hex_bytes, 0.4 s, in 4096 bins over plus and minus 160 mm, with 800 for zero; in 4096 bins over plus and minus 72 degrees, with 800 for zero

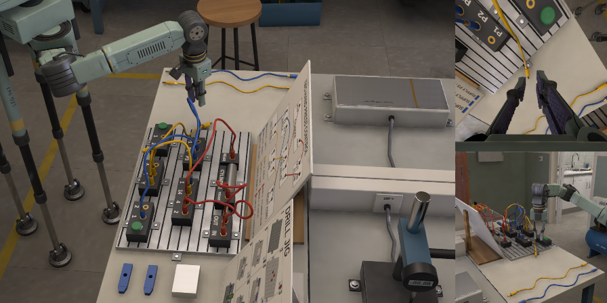R -104 1081 1399, 2 100 2, -65 -1 76, 20. Base. Camera 1199, -1 68 73, 100 2 0

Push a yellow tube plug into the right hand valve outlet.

6DE7D485380780688ED59800800800
